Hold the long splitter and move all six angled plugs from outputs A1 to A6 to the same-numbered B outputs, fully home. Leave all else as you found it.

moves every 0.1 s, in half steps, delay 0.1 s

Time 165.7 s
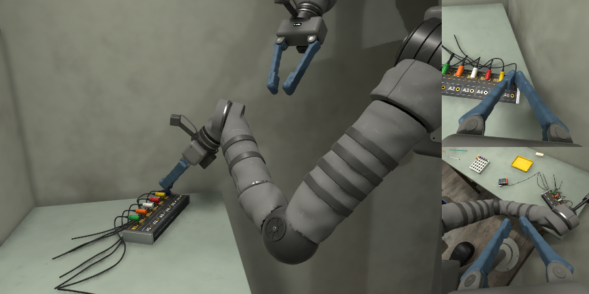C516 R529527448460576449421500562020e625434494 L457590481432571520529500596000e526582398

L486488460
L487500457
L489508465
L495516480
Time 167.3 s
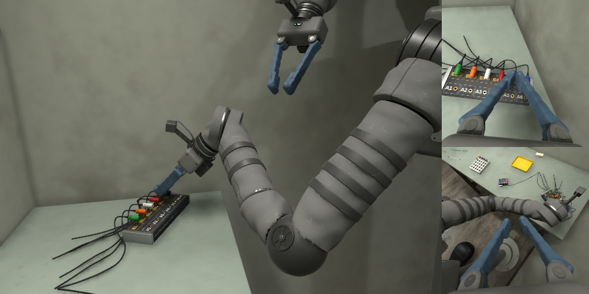C516 R529527448460576449421500562020e625434494 L455592474431569521529499596000e527582389

L500482500
L497470495
L495464487e495496503
L490472471e497494486
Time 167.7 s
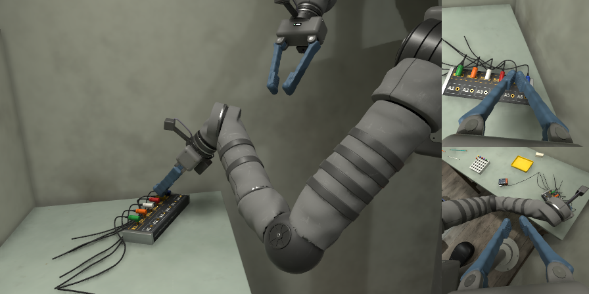C516 R529527448460576449421500562020e625434494 L455591473432571520529500596000e526581390

L485486458
L487498457
L489506465
L495514480
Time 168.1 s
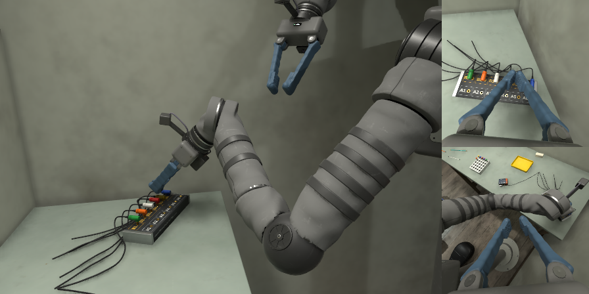C516 R529527448460576449421500562020e625434494 L453587468432571520529500596000e526580387

L497522490
L500528496
L501530497
L503530498
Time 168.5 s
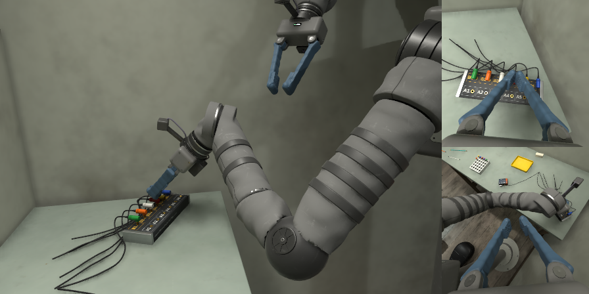C516 R529527448460576449421500562020e625434494 L453590466432571520529500596000e527580383

L503534498
L503538498
L503538498
L505534497
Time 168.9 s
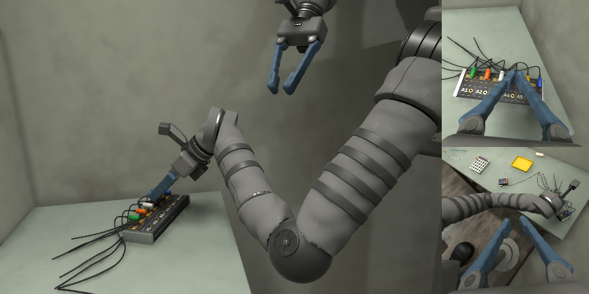C516 R529527448460576449421500562020e625434494 L453592466431570521529500596000e527580382

hold
L503524498
L502516499
L500510500
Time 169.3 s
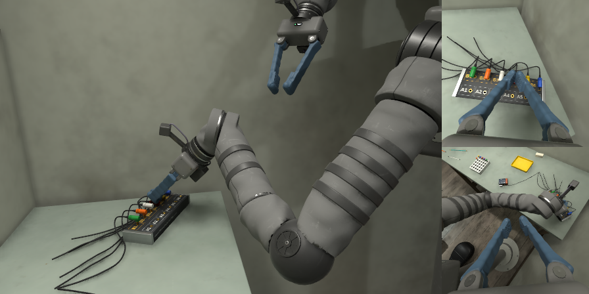C516 R529527448460576449421500562020e625434494 L453592466431569521529499596000e528580381

L500504500e500504509
L500502500
hold
hold
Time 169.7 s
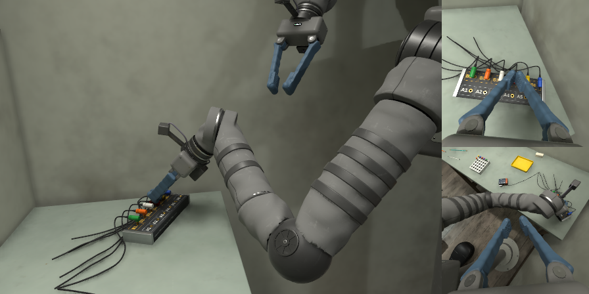C516 R529527448460576449421500562020e625434494 L453592466432570521529500596000e527580382

hold
L499492498
L499480498
L496470493
L495468487
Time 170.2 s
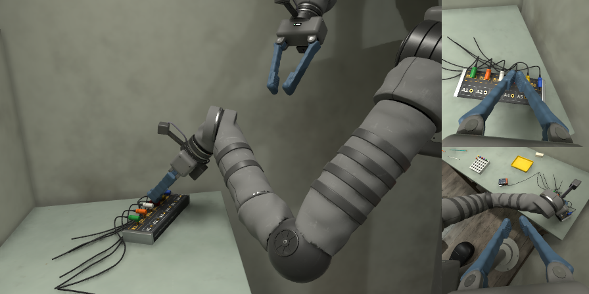C516 R529527448460576449421500562020e625434494 L453591466432571520529500596000e527580383

L491478473
L488488459
L487500457
L489506465
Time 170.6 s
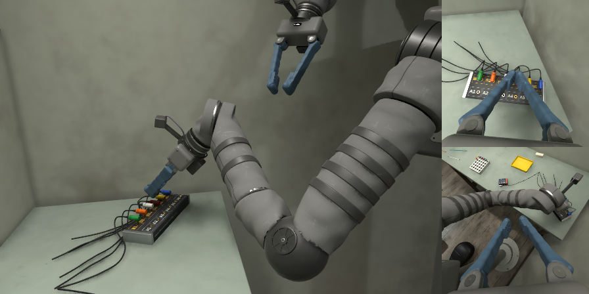C516 R529527448460576449421500562020e625434494 L452587462432571520529500596000e526579381

L494514481
L499522489
L500528496e514508492
L501532497
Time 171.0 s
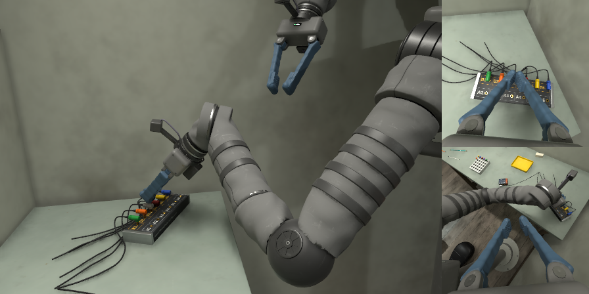C516 R529527448460576449421500562020e625434494 L450589458432571520529500596000e527578376

L503530498
L503534498
L503538498
L503538498
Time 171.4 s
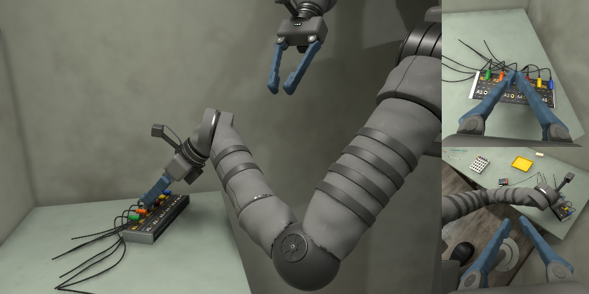C516 R529527448460576449421500562020e625434494 L450591458431570521529500596000e528579375

L505534497
L503532498
L503524498
L502514499
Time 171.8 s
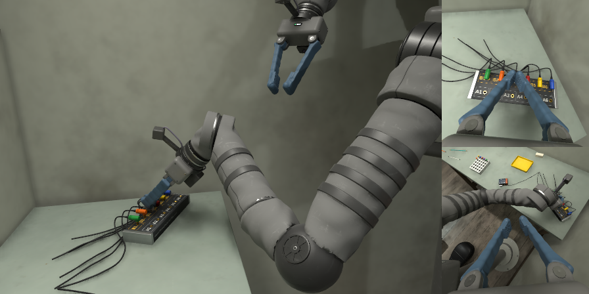C516 R529527448460576449421500562020e625434494 L450592458431569521529499596000e529579374

L500498500
L499480498
L497470495
L492464486e490492499
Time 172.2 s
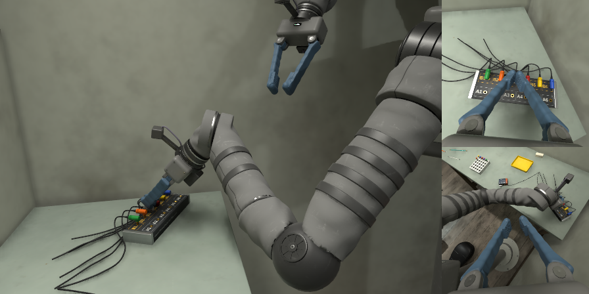C516 R529527448460576449421500562020e625434494 L450592458432571520529500596000e528578375

L489474472
R500500500 L486486460
L487498457
L490506467
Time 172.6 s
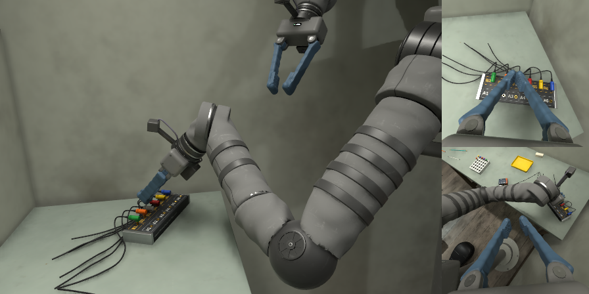C516 R529527448460576449421500562020e625434494 L449587454432571520529500596000e527576373

L495516480
L498522488
L500528496
L501528497
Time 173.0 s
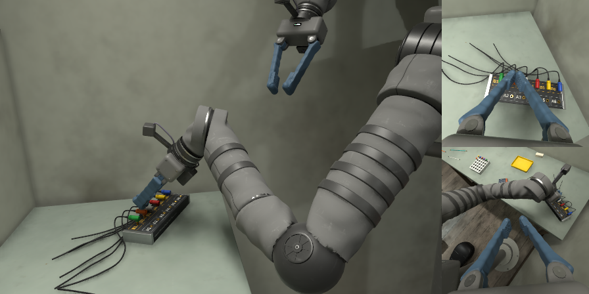C516 R529527448460576449421500562020e625434494 L448589450432571520529500596000e528575369

L502530499
L503534498e517512497
L503538498
L503536498
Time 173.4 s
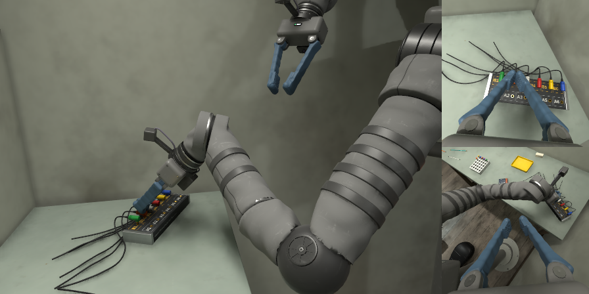C516 R529527448460576449421500562020e625434494 L448592450432570521529500596000e529576367

L503534498
hold
L502524499
L502516499
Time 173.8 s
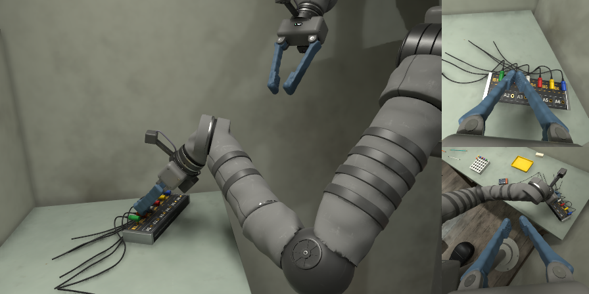C516 R529527448460576449421500562020e625434494 L448592450431569521529499596000e530577367

L500508500
L500504500
L500502500
hold
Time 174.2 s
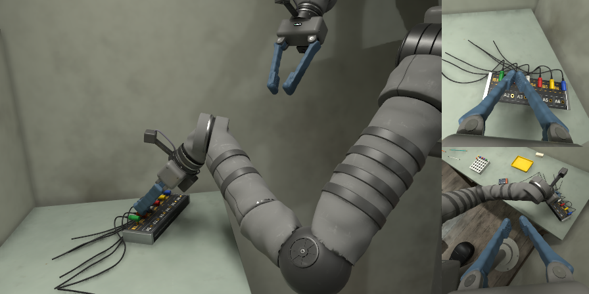C516 R529527448460576449421500562020e625434494 L448592450432570521529500596000e530576368

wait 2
L498492501
L497480499
L496470493
L497468486
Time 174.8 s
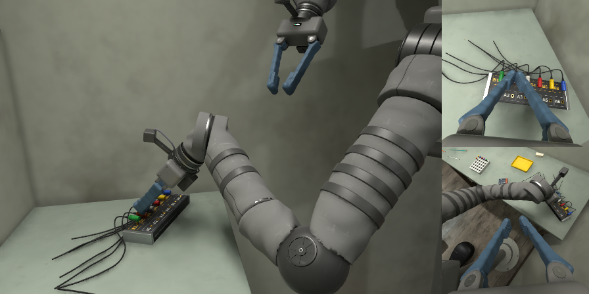C516 R529527448460576449421500562020e625434494 L448591450432571520529500596000e529576368

L492478470e500488479
L488488459e507488468
L487500457
L488506467
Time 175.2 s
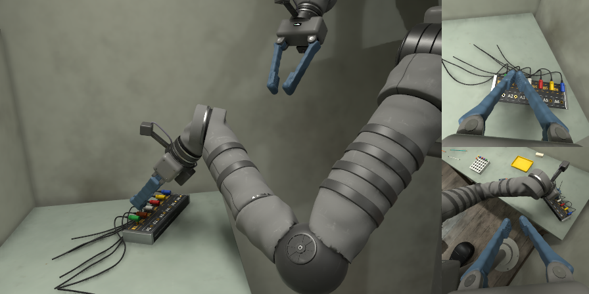C516 R529527448460576449421500562020e625434494 L447587446432571520529500596000e528574366

L494516481
L496522489
L500528496
L501530497
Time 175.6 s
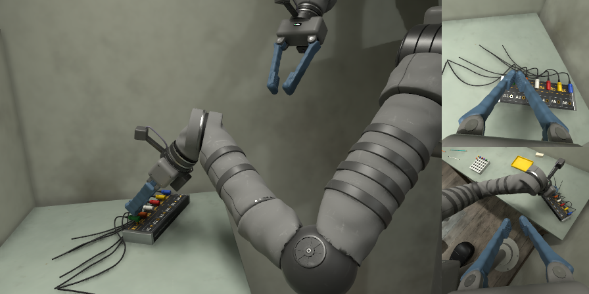C516 R529527448460576449421500562020e625434494 L445589442432571520529500596000e530573362

L504530500
L506536499
L506538499
L506538499
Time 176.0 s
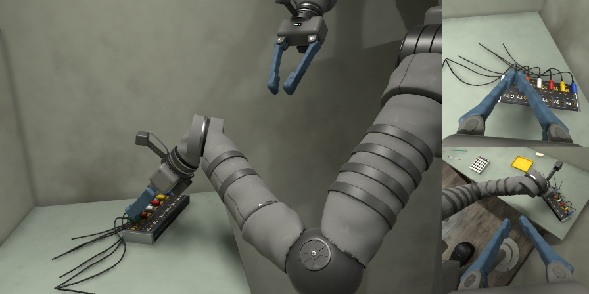C516 R529527448460576449421500562020e625434494 L445591442431570521529500596000e531574361

L506534499
hold
L503524498e506508503
L502516499
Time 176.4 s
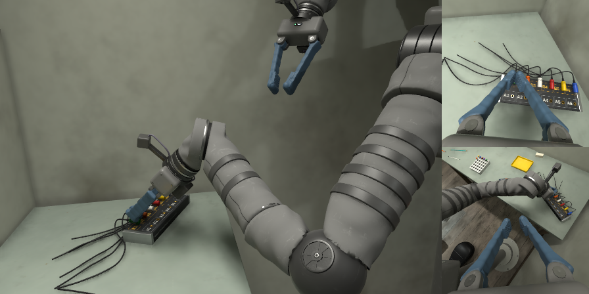C516 R529527448460576449421500562020e625434494 L446592442431569521529500596000e532574361

L502508499
L500504500
L500502500
hold
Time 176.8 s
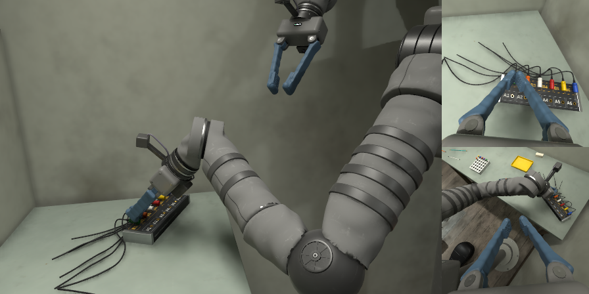C516 R529527448460576449421500562020e625434494 L446592442432570521529500596000e532574361

hold
hold
R500500500500500500540 L500492500
R500500500500500500540 L501476497500500500540
R500500500500500500540 L507448492500500500540
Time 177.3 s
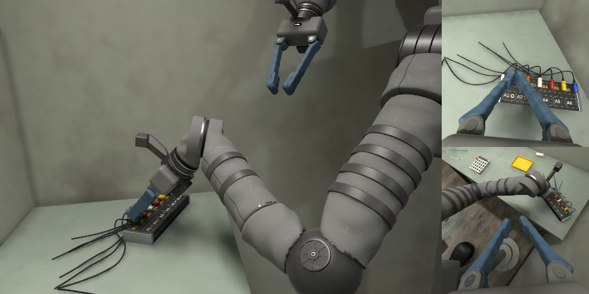C516 R529527448460576449421500562020e625434494 L446592442432571520529500596000e531574362

R500500500500500500540 L514424485500500500540e482478492
R500500500500500500540 L525408474500500500540e484472484
R500500500500500500540 L533404465500500500540e488468475
R500500500500500500540 L543408455500500500540e494464462
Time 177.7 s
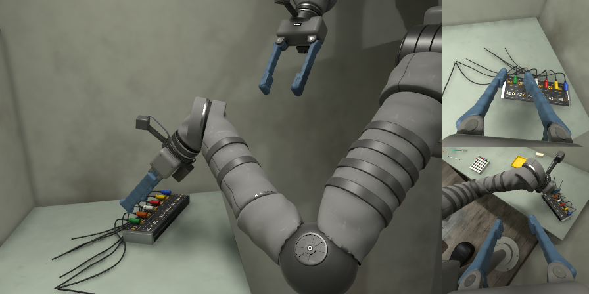C516 R529527448460576449421500562060e625434494 L448581440432570521529500596046e529571360

L552414445499500498540e502464455
L556422441499500498540e510468453
L558430440499500498540e515474454
L549446449499500498540
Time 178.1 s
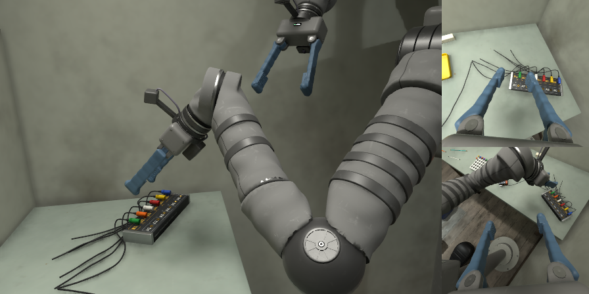C516 R529527448460576449421500562100e625434494 L455567431432570521529500596064e529566354

L537462460498500501522
L523480475
L511490487
hold
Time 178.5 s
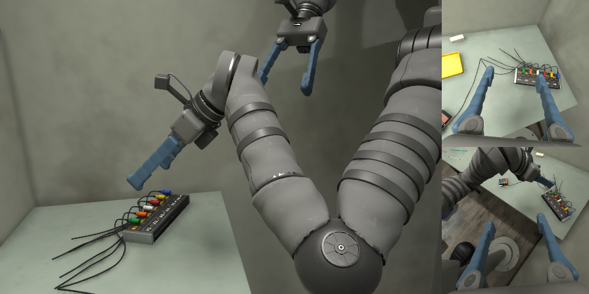C516 R529527448460576449421500562100e625434494 L461561425432570521529500596100e532564349

hold
hold
hold
hold
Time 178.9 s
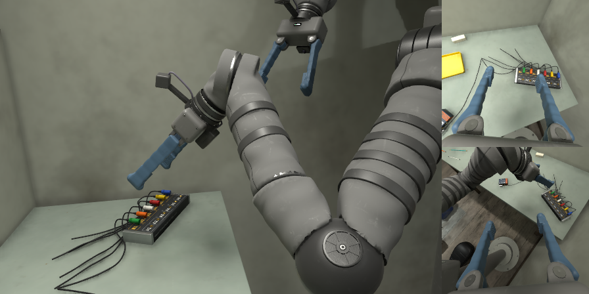C516 R529527448460576449421500562100e625434494 L461561425432570520529500596100e532564349

hold
hold
hold
hold
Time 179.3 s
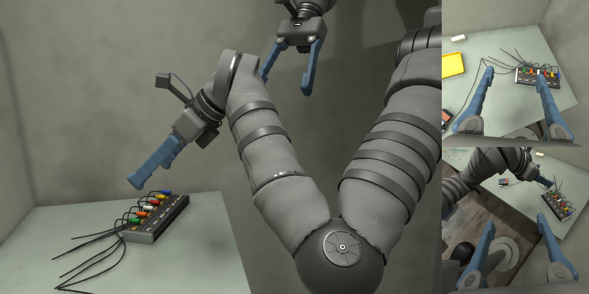C516 R529527448460576449421500562100e625434494 L461561425432570520529500596100e532564349

hold
hold
hold
hold
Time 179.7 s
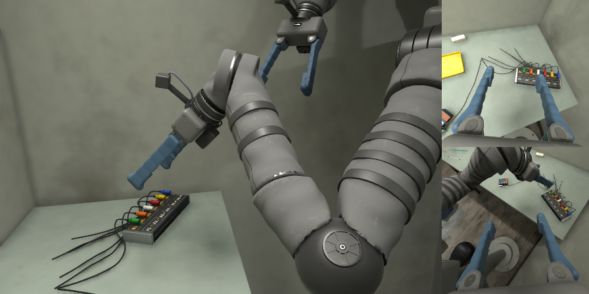C516 R529527448460576449421500562100e625434494 L461561425432570520529500596100e532564349

done
